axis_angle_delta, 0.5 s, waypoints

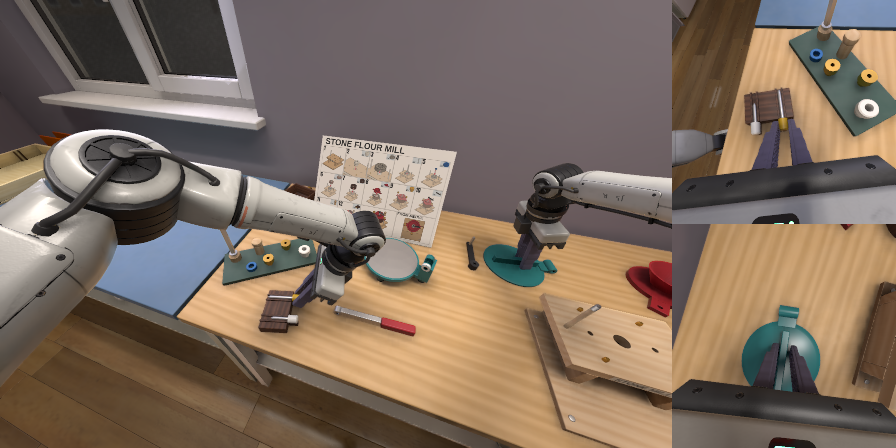R 494 -569 22, -6 -24 -97, -97 26 0, 21. L 438 49 31, 8 51 -86, 99 -16 0, 17. Base. Camera 153 -8 519, 74 -7 -67, -10 -100 0

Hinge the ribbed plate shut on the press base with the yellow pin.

right position: 0.2 0.2 2.1; rotation: 0.29 0.07 0.95 2.9; gripper: 0.0
left position: 0.0 0.1 -0.1; rotation: -0.83 -0.49 0.27 0.1; gripper: 0.0
base: 0.0 0.0 0.0
